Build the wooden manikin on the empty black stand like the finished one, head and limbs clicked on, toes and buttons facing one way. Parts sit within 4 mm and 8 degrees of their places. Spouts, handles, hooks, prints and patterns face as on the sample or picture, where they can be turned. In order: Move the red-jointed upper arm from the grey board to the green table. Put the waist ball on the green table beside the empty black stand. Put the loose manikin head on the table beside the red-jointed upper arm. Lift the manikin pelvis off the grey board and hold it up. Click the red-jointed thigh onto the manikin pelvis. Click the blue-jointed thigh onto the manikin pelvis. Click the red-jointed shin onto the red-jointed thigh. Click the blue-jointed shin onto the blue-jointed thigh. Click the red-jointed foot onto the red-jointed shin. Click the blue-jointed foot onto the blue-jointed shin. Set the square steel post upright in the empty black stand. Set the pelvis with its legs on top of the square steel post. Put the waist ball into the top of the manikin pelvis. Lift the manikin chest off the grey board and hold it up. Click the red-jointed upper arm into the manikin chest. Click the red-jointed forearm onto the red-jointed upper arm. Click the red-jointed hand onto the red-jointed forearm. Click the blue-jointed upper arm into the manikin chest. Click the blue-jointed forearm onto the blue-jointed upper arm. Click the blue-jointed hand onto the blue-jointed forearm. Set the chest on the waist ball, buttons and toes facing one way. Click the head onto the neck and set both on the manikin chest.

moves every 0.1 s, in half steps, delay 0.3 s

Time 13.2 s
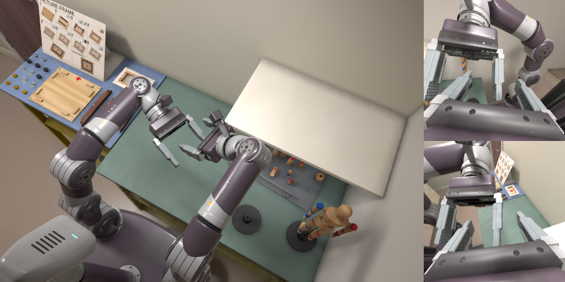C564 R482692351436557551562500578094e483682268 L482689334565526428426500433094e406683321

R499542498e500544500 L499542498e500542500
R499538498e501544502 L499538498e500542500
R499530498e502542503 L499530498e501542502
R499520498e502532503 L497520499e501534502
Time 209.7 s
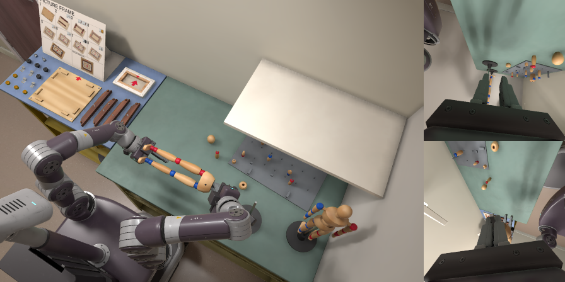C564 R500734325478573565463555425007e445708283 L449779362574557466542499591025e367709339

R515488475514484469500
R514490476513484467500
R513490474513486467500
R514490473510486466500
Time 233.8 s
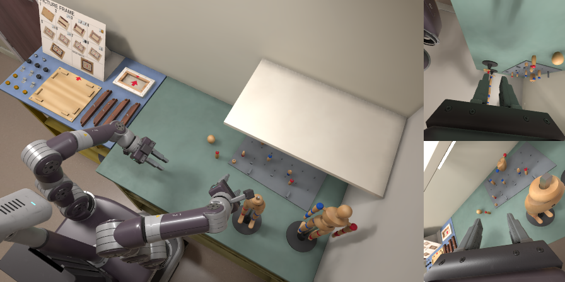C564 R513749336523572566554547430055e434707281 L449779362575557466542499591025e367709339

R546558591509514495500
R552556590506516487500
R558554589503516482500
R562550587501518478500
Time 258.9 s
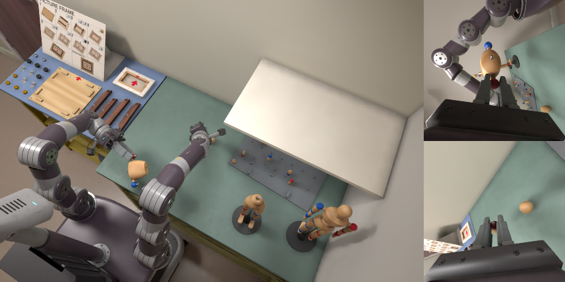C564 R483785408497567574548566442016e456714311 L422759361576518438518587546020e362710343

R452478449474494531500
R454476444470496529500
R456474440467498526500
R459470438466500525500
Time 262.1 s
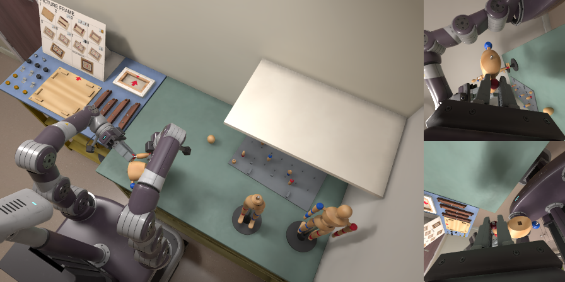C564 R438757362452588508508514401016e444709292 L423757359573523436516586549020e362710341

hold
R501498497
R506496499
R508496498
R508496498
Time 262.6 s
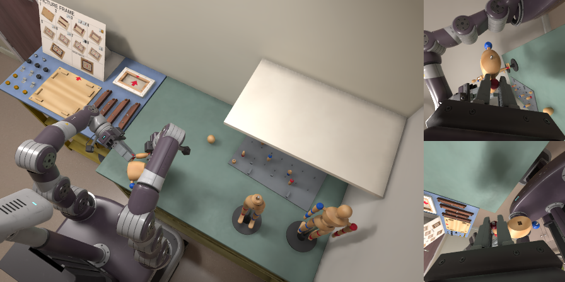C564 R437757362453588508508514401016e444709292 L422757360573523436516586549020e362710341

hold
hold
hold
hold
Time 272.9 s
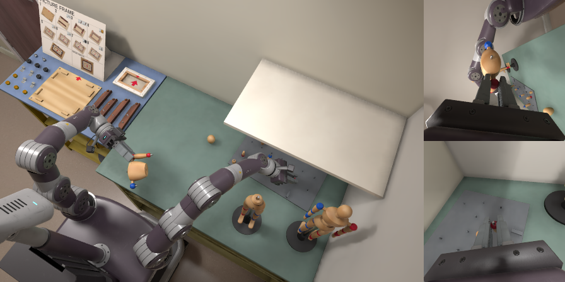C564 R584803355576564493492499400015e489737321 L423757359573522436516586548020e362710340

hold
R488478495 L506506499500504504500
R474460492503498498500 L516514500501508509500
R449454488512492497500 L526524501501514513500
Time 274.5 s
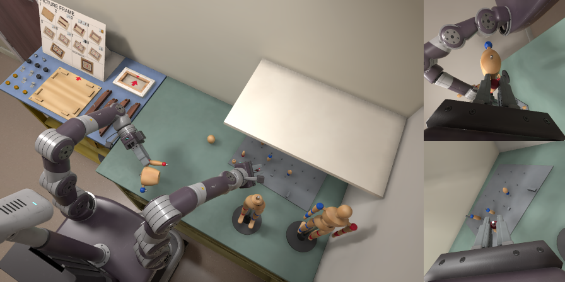C564 R542785361561563548521545413015e461712298 L435768359556535425509587548020e372713351

R411484522518476531500
R412482519515476533500
R411482514511478535500
R414482511508478534500
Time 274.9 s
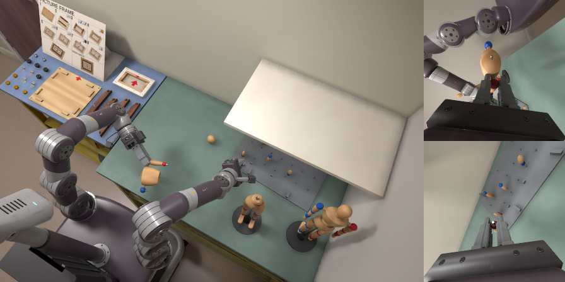C564 R522783367536565567524563426015e453710292 L435768359556535425509587548020e372713352

R414480508505478536500
R418478502500480537500
R420478498498480536500
R424476493493482536500
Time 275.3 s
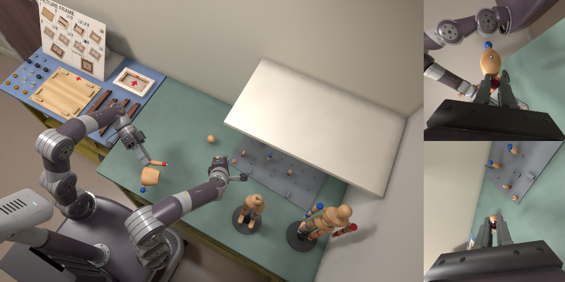C564 R506780369513565574518572433015e450709290 L435768359556535425509587548020e372713352

R428476488490482538500
R433476484486484536500
R438476481483484535500
R445476477480486533500
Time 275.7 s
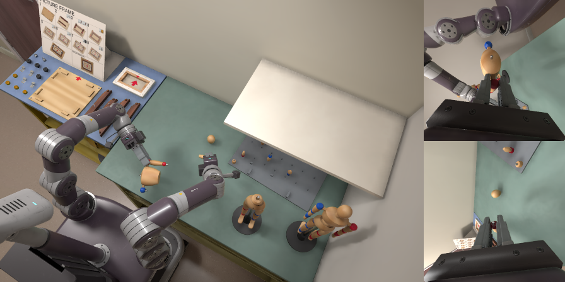C564 R490775369487568573508574433015e447708288 L435768359556535425509587548020e372713352

R450476474477488532500
R456476472473490529500
R460476470469492527500
R464476470467494526500
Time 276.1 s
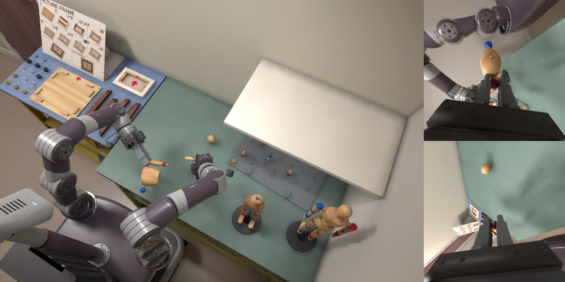C564 R477770364462571560497564423015e448708288 L435768359556535425509587548020e372713352

R470478471467496524500
R474480476467498519500
R478484478471498514500
R480490486480498509500
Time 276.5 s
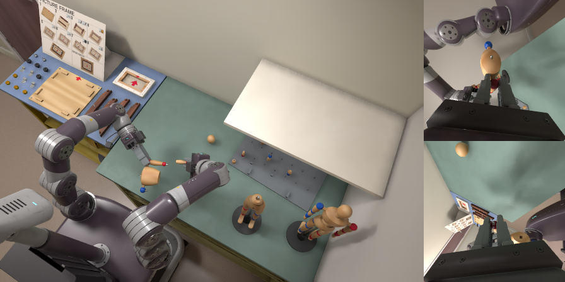C564 R470765358447574542491544411015e449709290 L435768359556535425509587548020e372713352

R483494494487500505500
R489498497
R495498499498500501500
hold
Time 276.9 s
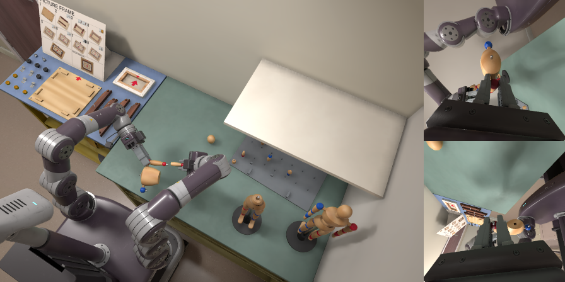C564 R466763355441575530489529405015e450709292 L435768359556535425509587548020e372713352

hold
hold
hold
hold
R498514501
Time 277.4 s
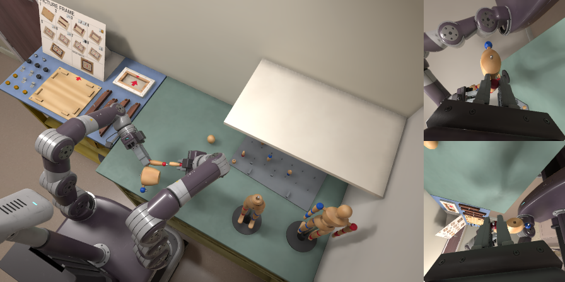C564 R466763355441575529488527404015e450709292 L435768359556535425509587548020e372713352

R498528504
R496532505500502500500
R498526504
R498514501
hold
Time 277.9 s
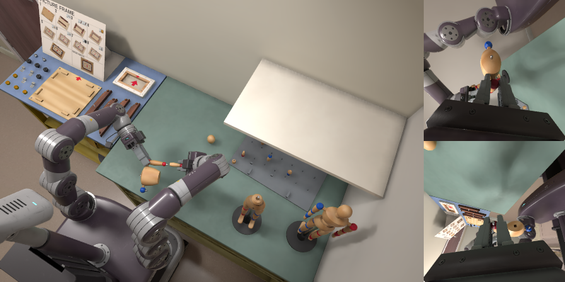C564 R465767356441575529488527404015e451709292 L435768359556535425509587548020e372713352

hold
hold
R499500498499500498500
R497500499
R495498499
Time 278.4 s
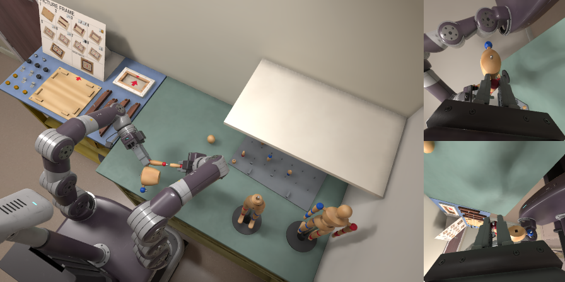C564 R465770356441575529488527405015e451709293 L435768359556535425509587548020e372713352

R490498499502500499500
R486498499
R486498499
R488498500
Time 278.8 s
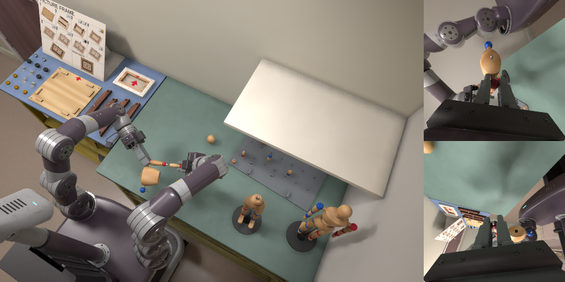C564 R465770356442576529488527404015e451709293 L435768359556535425509587548020e372713352

R491500501
hold
hold
hold
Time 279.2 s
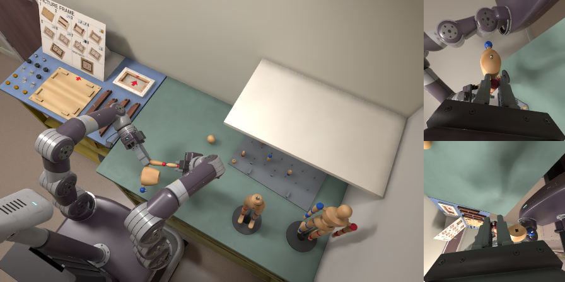C564 R462770357442576529488527405015e450709292 L435768359556535425509587548020e372713352

R496498498
R493498500 L501498497
R490500499 L501498497500498500500
R491500501 L502498496
R491498501
R491498501
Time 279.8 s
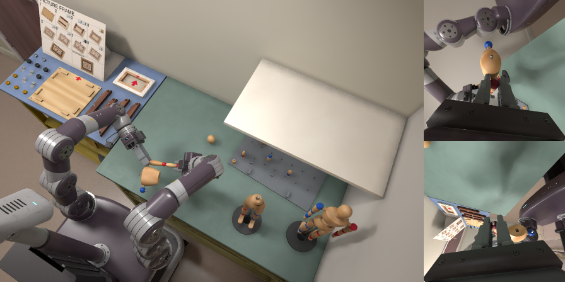C564 R462770357442576529488527405015e449709292 L435768359556535425509587548020e372713351

hold
R492500498
hold
hold
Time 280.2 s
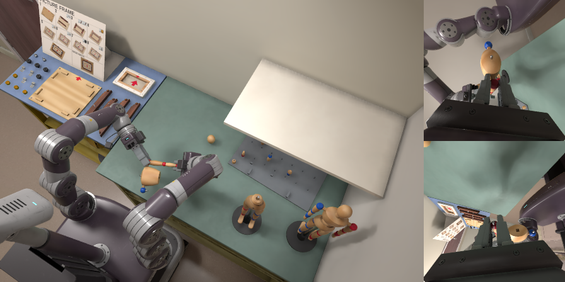C564 R461770357442576529488528405015e449709291 L435768359556536425509587548020e372713351

L503498498
R495498499 L502498499
R497498499500500500500 L499498498500500500500
R499498498 L497498499
hold
R501498497 L495498499
R501496497499500498500
hold
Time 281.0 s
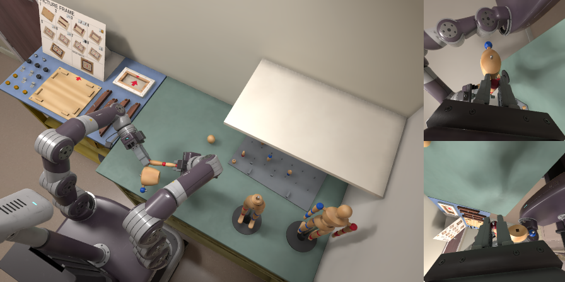C564 R461770357442576530488528405015e449709291 L435768359556536425509587548020e372713351

hold
hold
R501498497500500500519
hold
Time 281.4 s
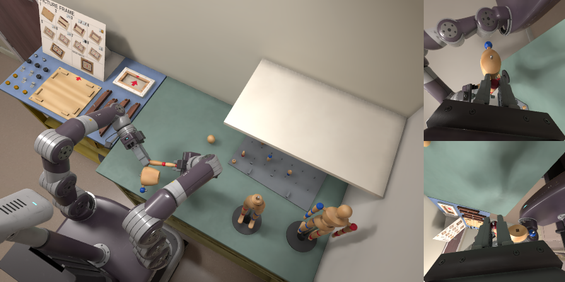C564 R461770357443576529488527405015e448709291 L435768359556535425509587548020e371713351

R501498497
hold
R506490494
R518474487
R536464486497508499500
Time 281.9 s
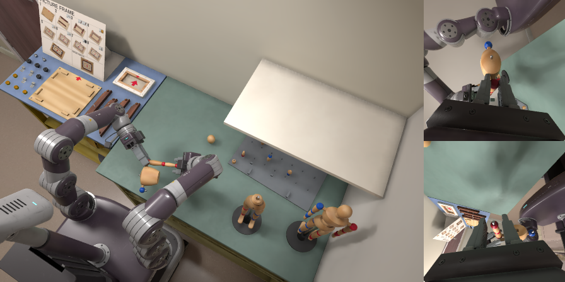C564 R461770357443576529488527405034e449709291 L434768359556536425508587548020e371713351

R553464488492520498500
R562476496487528498500
R560494507486534496500
R554508517486538496500
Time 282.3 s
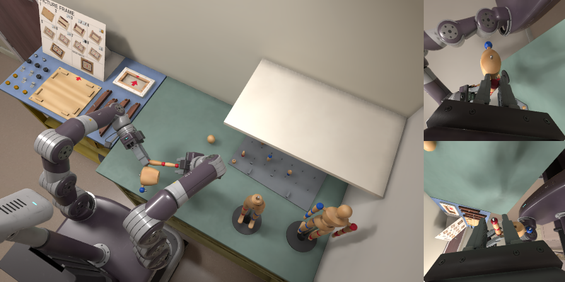C564 R465765355443577530486527405034e449709291 L434768359556536425509587548020e371713351

R550516519487540498500
R550520519488540500500
R549520520490540499500
R550522522490540499500
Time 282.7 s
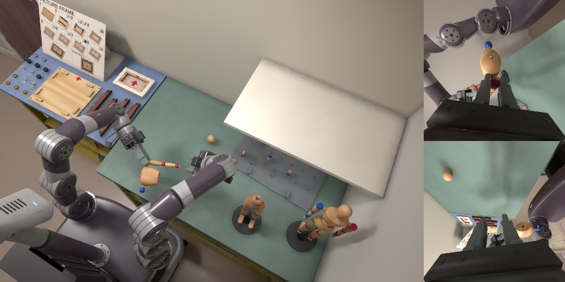C564 R478763356452581534465518408034e453709293 L435768359556536425508587548020e371713351

R550522522491540501500
R550524522491540501500
R550526522493542500500
R550526522496542500500
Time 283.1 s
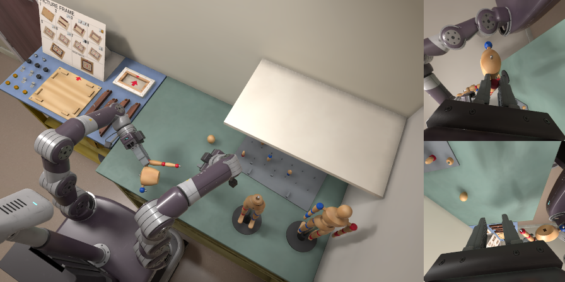C564 R488768361463584540440511420034e456710295 L434768359556536425508587548020e371713351

R550526522496542500500
R550526522496540500500
R550528522498540501500
R549530520498542501500
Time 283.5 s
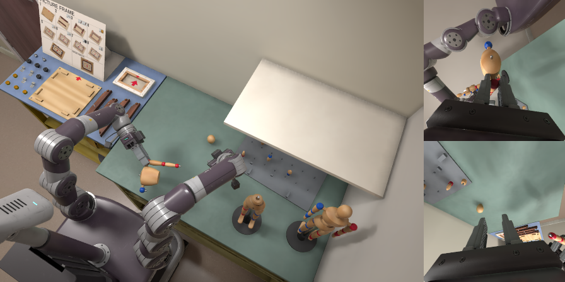C564 R499774365474586544420506440034e460712298 L435768359556536425508587548020e371713351

R549530520501542502500
R550530522501542502496
R550532522501540502500
R549538525503540501500
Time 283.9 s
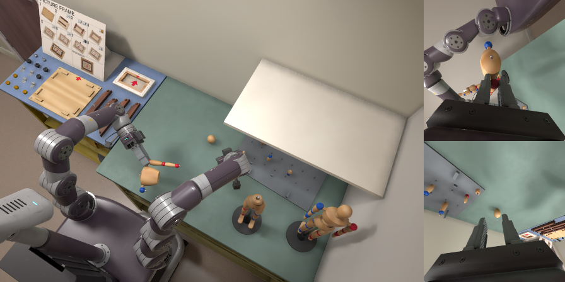C564 R510780370486587547406504466034e464714301 L435768359556536425508587548020e371713351

R548542527505542501500
R547544528505538501500
R541552531505534501500
R531550530503524501500
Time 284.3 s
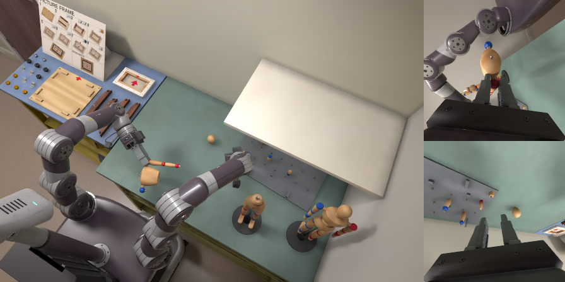C564 R520787375499587550400502494030e469716305 L435768359556536425508587548020e371713351

R516536523503512501500
R504522514502504499500
hold
hold
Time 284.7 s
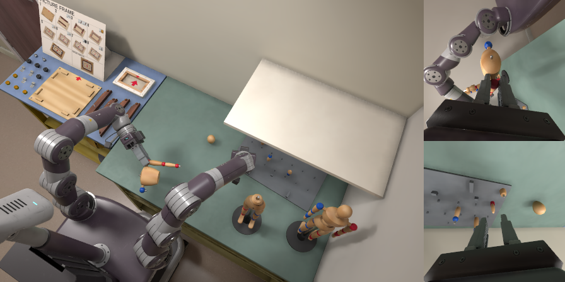C564 R529797381509586551402500518030e474721311 L435768359556536425508587548020e371713351

hold
hold
hold
R500514507
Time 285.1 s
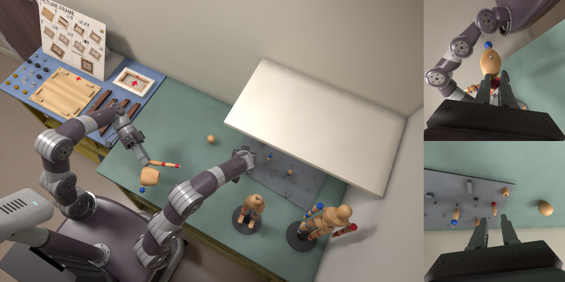C564 R530800383510585551402500520030e476722312 L434768359556536425508587548020e371713351

R503528517
R504540523
R502540524
R501538522501498502500
R502532520
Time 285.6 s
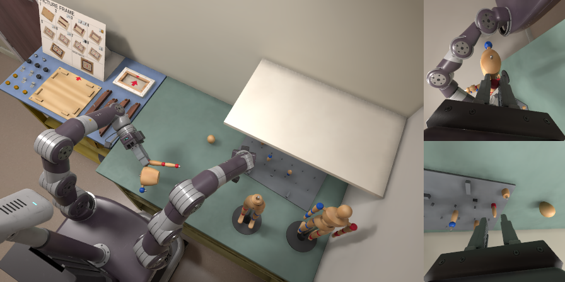C564 R530804385510585551402500519030e477724314 L434768359556536425508587548020e371713351

R502524515
R502516511
R499508505
hold
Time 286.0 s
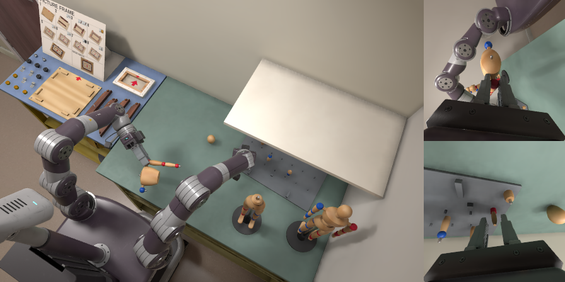C564 R531812390509585551402499519030e481729319 L435768359556536425508587548020e371713351

hold
hold
R499498498500500500470
hold
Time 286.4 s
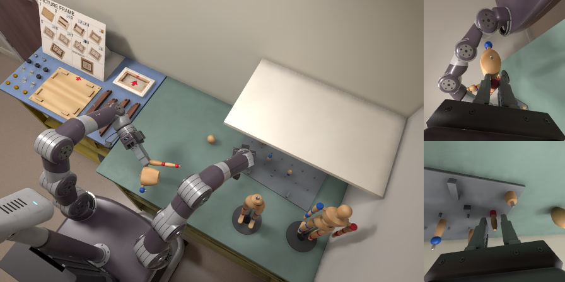C564 R531815391509585551402499519030e482731320 L435768359556536425508587548020e371713351

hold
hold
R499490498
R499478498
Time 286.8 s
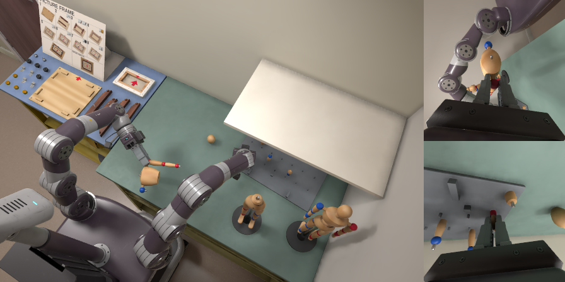C564 R531815391509585551402499519011e482731320 L435768359556536425508587548020e371713351

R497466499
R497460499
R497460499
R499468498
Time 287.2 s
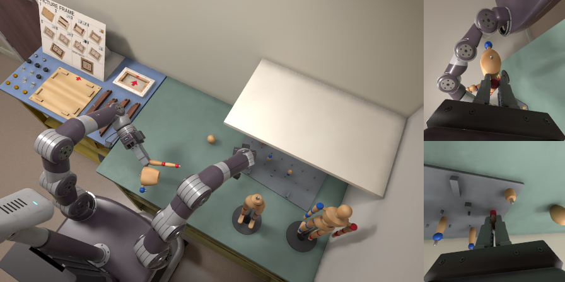C564 R532812391509585551402499519011e481730320 L435768359556536425508587548020e371713351

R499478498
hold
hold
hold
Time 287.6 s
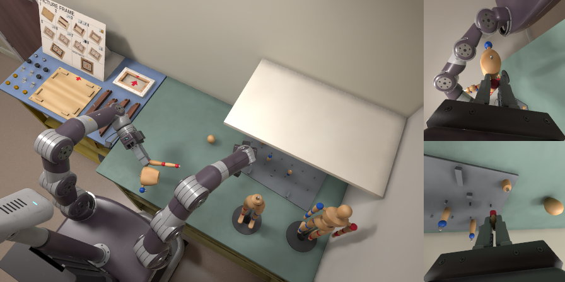C564 R531805391509585551402499519012e479728318 L434768359556536425508587548020e371713351

R493478504502502499500 L497504499507502500500
R483458510504504502500 L493510500516504500500
R455460519506506515500 L489516502528506500500
R429478525507508528500 L486518504535508501500
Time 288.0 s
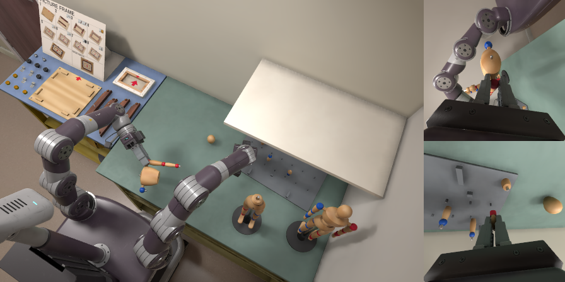C564 R531804391509585551402499519011e479727318 L435768359556536425508587549020e371713351

R419498519507510535500 L486520508539510500500
R419514508504510539500 L486518512539512500500
R425524497501508541500 L487516514539512500500
R427526489499508542500 L487514517538510499500
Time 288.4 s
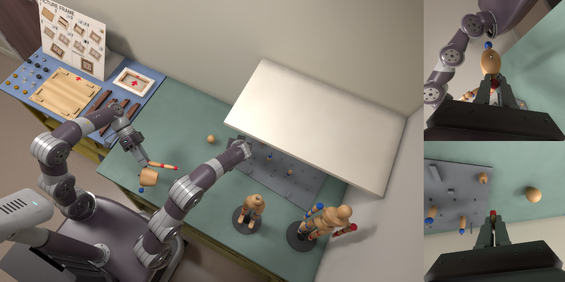C564 R521798396501584554404486524011e476725317 L433771359552551432511575565020e370712348

R428526484499508542500 L486512520540510498500
R431522480500508539500 L487510521538512499500
R434520478500508539500 L489506525538512499500
R439518475498508540500 L488502528538512499500
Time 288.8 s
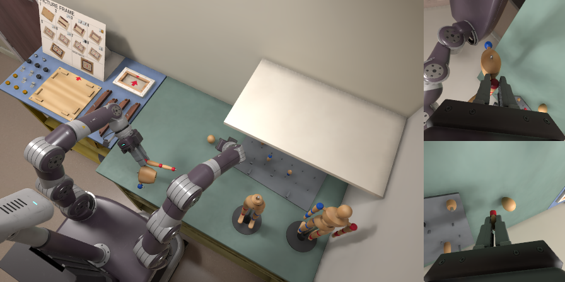C564 R506803395482581555414460530011e474724318 L430775363548568445517554582020e367710343

R441514474498508540500 L488500528538512499500
R442510471499508542500 L489498529538512499500
R445506469501508541500 L490494527536512498500
R448502470501508538500 L491492524531510498500
